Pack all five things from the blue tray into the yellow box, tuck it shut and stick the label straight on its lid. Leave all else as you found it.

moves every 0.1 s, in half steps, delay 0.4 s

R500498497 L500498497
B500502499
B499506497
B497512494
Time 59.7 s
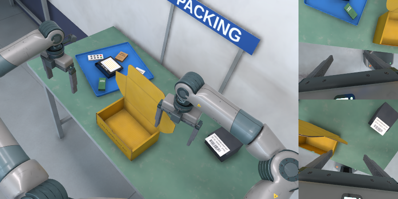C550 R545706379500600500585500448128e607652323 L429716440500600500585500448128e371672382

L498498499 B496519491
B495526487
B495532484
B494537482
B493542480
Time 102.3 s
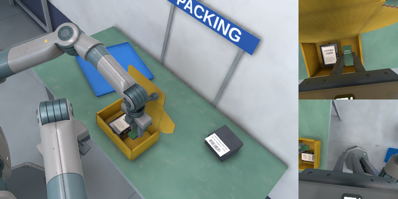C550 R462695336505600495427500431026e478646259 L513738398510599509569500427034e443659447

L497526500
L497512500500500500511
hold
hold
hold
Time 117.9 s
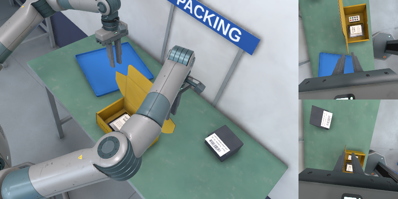C550 R542694393505600495427500432026e495648324 L485695457513598488428501430026e403656499

hold
R498498499
hold
L500498497
L501498496
hold
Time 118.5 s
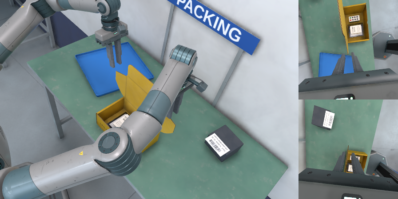C550 R543695395505600496427501432026e495649328 L485695457513598488428501431026e403656499

hold
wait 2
R498522496 L501520496
R500544494501500498500 L504542493
R501560493 L505558491501500498500
R502562494501500498487 L506560492501500498487e506526508
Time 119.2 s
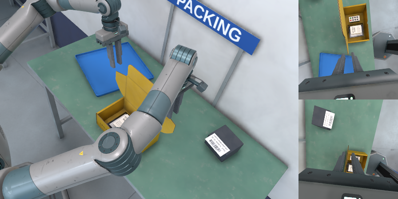C550 R543695395505600496427501432026e495649328 L485695456513598488428501431026e404656499

R501554496 L505554491
R500548497500500500493 L504548493500500500486
R500532497 L501532496
R497524497500502500500 L501520496500498500500
R495514496499512502500 L498512493500488500500
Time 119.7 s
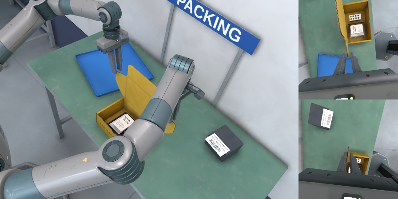C550 R544704394506600496427502432013e497653324 L487705455513598489428502431013e405660501

R491508492499526502500 L492506488500474500500
R482504487502546501500 L486502480500454500500
R475504484502564501500 L479500472498436499500
R469502484502578501500e495488488 L479498463498422499500e495466488
R464502487500588503500e494484492 L481498458498414499500e500458479
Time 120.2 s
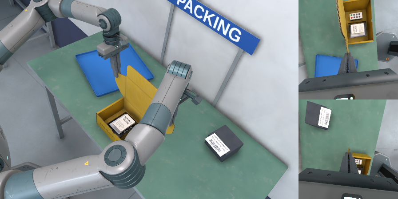C550 R544709394506600496424502435003e499655322 L487710454514598489430502428003e405662501

R460502492500594503500e492482494 L486498451497408500500e510454467
R459502496502596501500 L492498448498406499500
R457502501503598500500 L497498448498404499500
R456502505504596501500 L503500447500406494500
R457504508507594498500 L507502448501410493500
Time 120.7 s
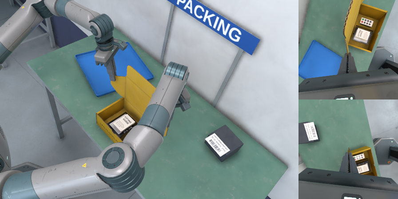C550 R538709391503600494402502478003e498653319 L483710448518598497472502404003e403657500

R458506509511588496500 L507504451502414488500e533454436
R459508508514578493500 L506506453506424484500
R463510503519566490500 L502510457510436479500
R467514496523548485500e488484434 L497514463514454475500
R469518490527532481500 L490520468516470472500
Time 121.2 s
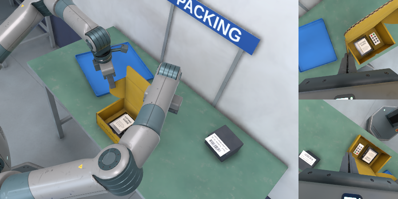C550 R530710391501600496410502544003e496649316 L484711438519598510538502407003e408647491

R472524484528518476500 L484526473522484468500
R473528479529508472500 L480530478526494467500
R474532478529502469500 L478534479529498467500
R476534479530500468500 L480536480530500468500
R477534481529500469500 L480538483529500469500e534484429
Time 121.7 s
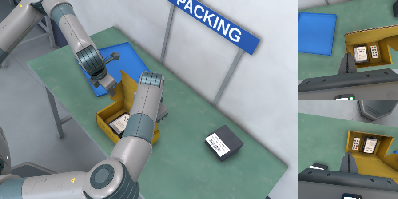C550 R523713391511599510434500575003e494645304 L483714430528592527570500429003e413638478

R480536483529500469500 L483538486526500470500e539490423
R480534486526500472500 L485536487525502471500
R483532489524500475500 L487534491523500473500
R485526493520500480500 L490528494521500478500
R490520494516500485500e502528473 L491522495516500482500
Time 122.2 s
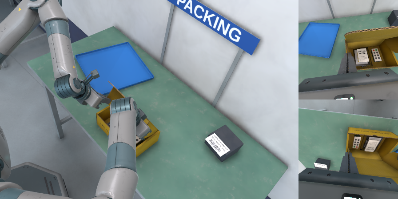C550 R519719387534589530435499576003e491648284 L480721426547576546571498430003e417633467

R491512498
hold
hold
R494498500500500500500 L497498500500500500500
hold
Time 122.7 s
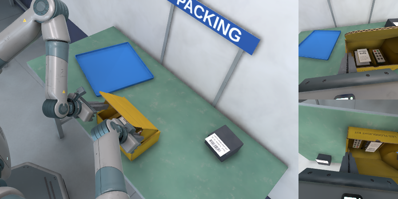C550 R516725385547576544434497575003e491655273 L478727424559558556570497429003e426633451

R497498500
R497498500
hold
hold
L496498502
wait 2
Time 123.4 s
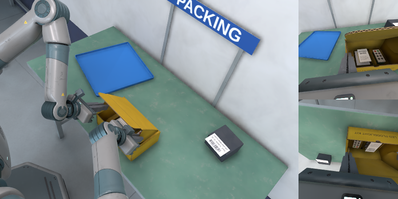C550 R516726385548576545434497575003e491656272 L478728424560557556570497429003e427634449

hold
R497498500500500500518
hold
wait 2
R496494499
R480472486
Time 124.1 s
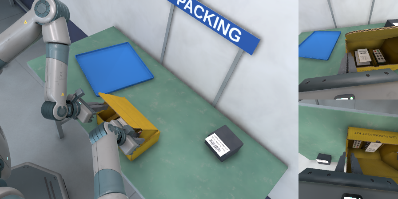C550 R516726384548576545434497575021e491656272 L477728424560557556570497429003e427634450

R464448472500500503500
R442424461500498513500
R426416458498496530479
R417414471497494550500e473492461
R412416486497492566500e497514485
R417414505494492579500e519514521
R423408526490490589500e533500560
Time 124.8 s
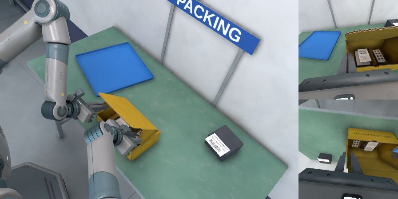C550 R512719381546576545434496575021e488654267 L477728424560557556570497429003e427634450

R437408549489490596500e546490600
R453412573487490599500e556492635
R473430590484490599500
R491454603481490599500
R499478597480490591500
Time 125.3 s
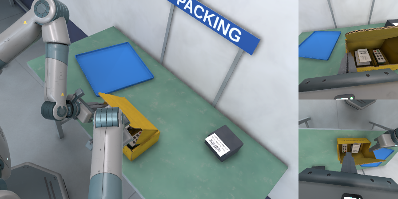C550 R496702377507590542439470574000e486653265 L477728424560557556570497429003e427634450

R498502577482490577500
R488520545486492554500
R475534510493496530500
R469540487497498513500
R468542478499500504500
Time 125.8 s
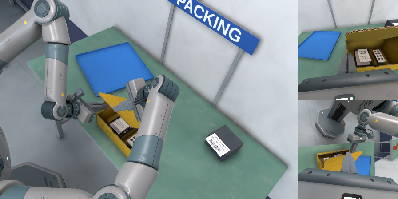C550 R491689394444577529465446576000e498655297 L477728424560557556570497429003e427634450

R473542479
R479544485e504518477
R483544489e503514484
R488546492e505518491
R494544498
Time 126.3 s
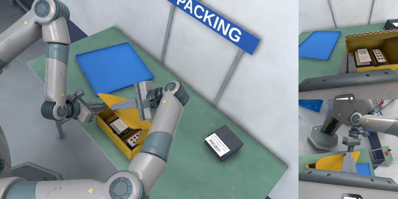C550 R487695397426563523475443578000e502664305 L477728424560557556570497429003e427634449

R499540502
R500532503
R500524503
R500508503
R499488502
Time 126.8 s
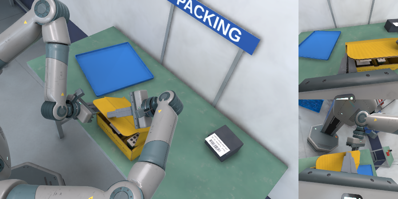C550 R484704395425562522476443578000e503668301 L477728424560558556570497429003e427634450

R500472503 L497496500500500500517
R500462503
R499464502 L487488491
L468472473
L453458460
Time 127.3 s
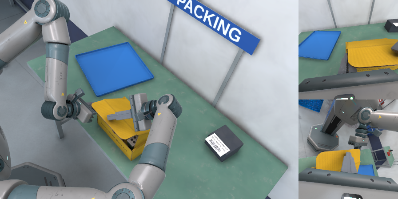C550 R484707395425562522476443579000e504669300 L477728424559558556570497429003e427634450

L444452455499502502500
L444460473491508508515
L448472506480516520500e438478594
L454486542470524529528e404488662
L461494567462530536500e365496698
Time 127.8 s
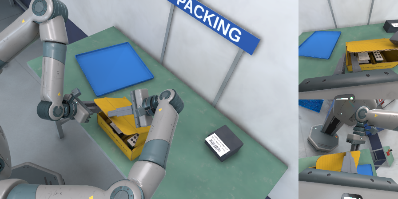C550 R485702395426563522476443579000e503667301 L474724421560558556570497429020e426631447

L469498579456532536530e339508702
L481500581450534534500e325528693
R497498500 L497498581444536531500e335566685
L515496578441540526515e364618681
L538492572439544516500
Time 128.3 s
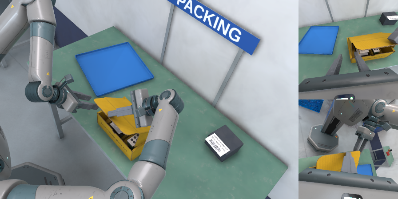C550 R485701395426563522476443579000e503667301 L464719422556573540562496421050e411626466

L560494562437548506515
L586494544436554495500
L606496524438556484500
L621498500441560474500
L626504481446560465500
